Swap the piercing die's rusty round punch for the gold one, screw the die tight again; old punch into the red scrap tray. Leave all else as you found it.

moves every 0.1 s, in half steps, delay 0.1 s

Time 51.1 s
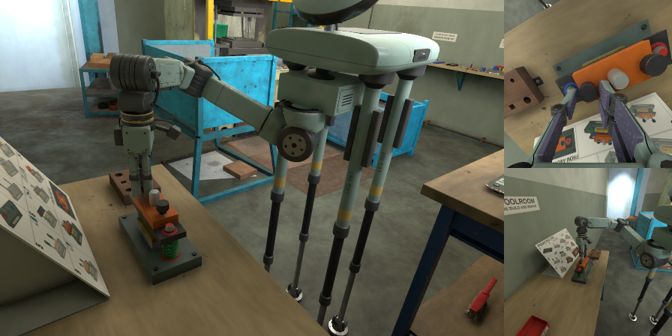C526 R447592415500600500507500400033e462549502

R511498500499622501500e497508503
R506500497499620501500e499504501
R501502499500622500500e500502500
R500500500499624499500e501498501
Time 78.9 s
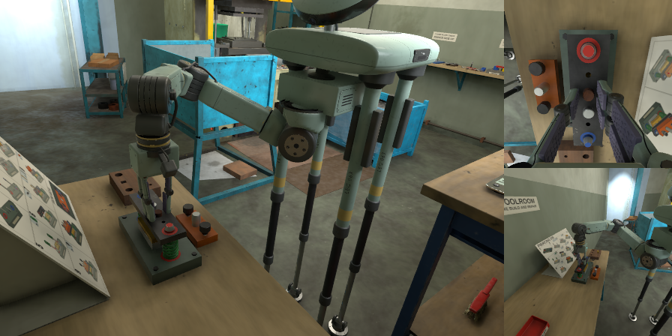C526 R458599403500600500419500442024e460550493

hold
hold
hold
hold
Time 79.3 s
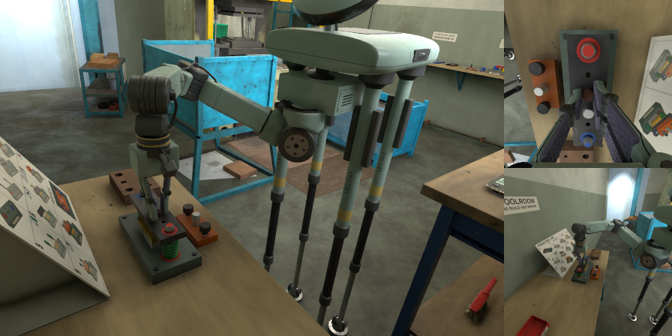C526 R458599403500600500419500442016e460550493

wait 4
R499500499
hold
hold
R500478500
R500452500
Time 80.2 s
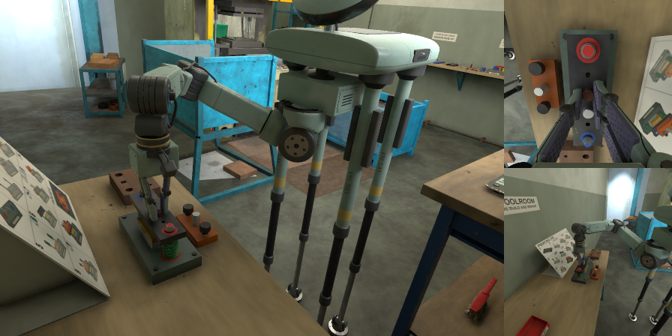C526 R458599403500600501419500442016e460550492

R500434500
R500428497499500501500
R506430486497504500500
R514440469494508500500
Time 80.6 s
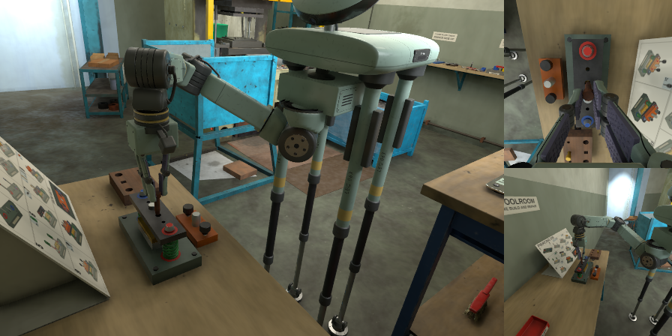C526 R458585403500600500418500442016e462545491

R526462446491514503500e496500456
R536480425486518503500e492508446
R543494410483522503500e496506439
R545498403482524501500e495516432
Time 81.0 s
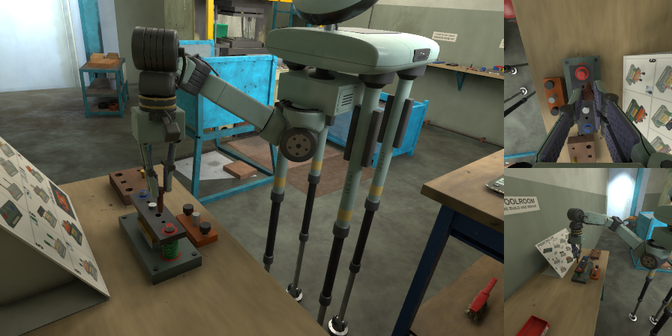C526 R464578390498600493413495452016e462543483

R546502398480524500500e496520431
R546508398480524500500e496526428
R547512400480524500500e499528428
R547514400479524498500e505522431
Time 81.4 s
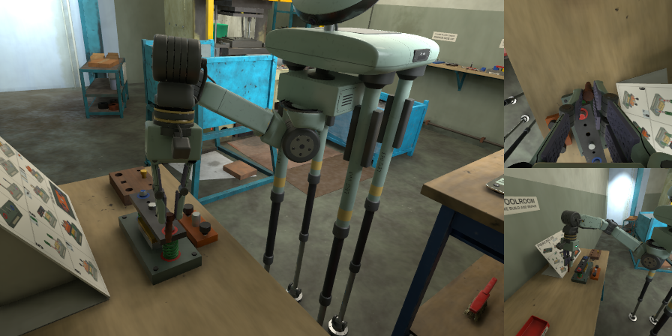C526 R473579370496598480406490469016e462546468

R546520401479524498500
R546522404480522497500
R547526403480522497500
R545530403479522496500
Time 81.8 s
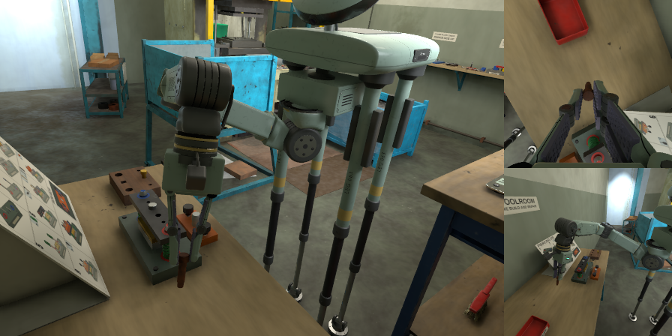C526 R483583349493595468402488487016e464549454

R543532407479522496500
R542534406480522494500
R543534407480520494500
R543534407480520494500
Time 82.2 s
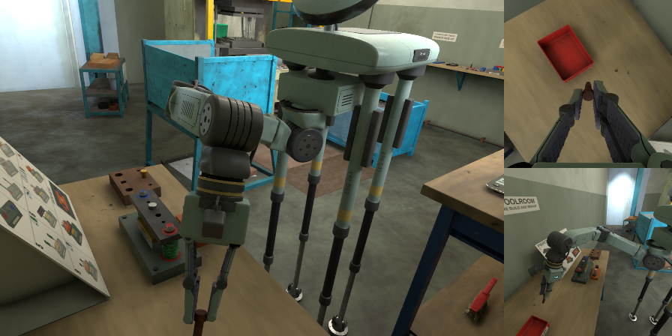C526 R492590329491590457400492504016e469552441

R542534411480520494500
R539532417480518494500
R532526430483514494500
R522520448487510496500
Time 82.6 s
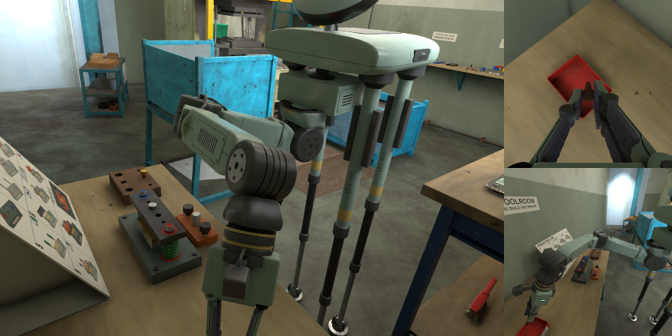C526 R501596311488584447402497518016e475556428

R512510472492506497500
hold
hold
R499500501
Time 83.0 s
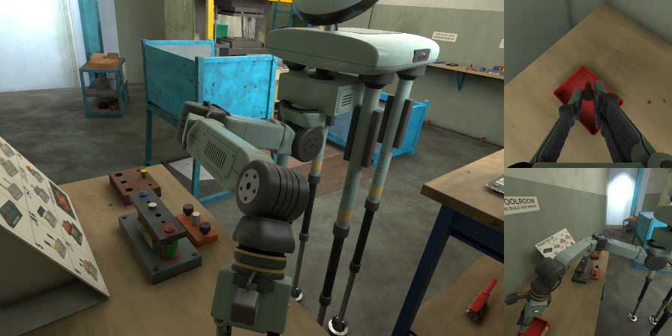C526 R503598306488582444402500522016e478559424

R500504500
R500520500
R501538501
R500548503
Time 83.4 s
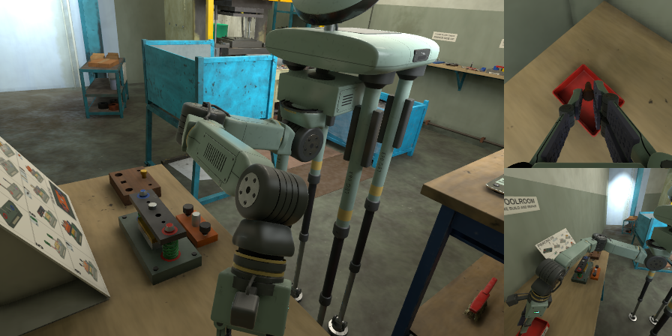C526 R504601306488582444402500522016e478559424

R499546501
R501542501
R500536500500500500513
R500522500
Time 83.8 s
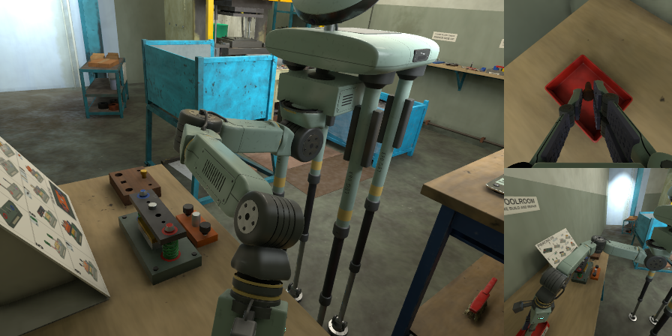C526 R504610306488582444402500521016e476563424

hold
hold
hold
hold
